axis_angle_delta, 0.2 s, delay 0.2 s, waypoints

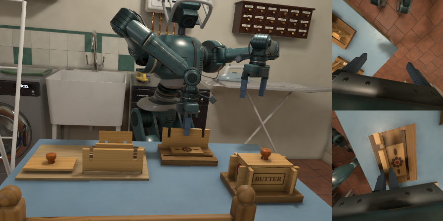R 431 -250 90, 0 0 -100, 89 -46 0, 9. L 479 46 229, 0 0 -100, 0 100 0, 110. Base. Camera 1151 -880 424, -78 57 -26, 57 82 8

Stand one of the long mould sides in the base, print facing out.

right position: 0.0 0.0 -0.8; rotation: -0.49 -0.87 0.05 0.1; gripper: 0.0
left position: 0.0 0.0 0.0
base: 0.0 0.0 0.0
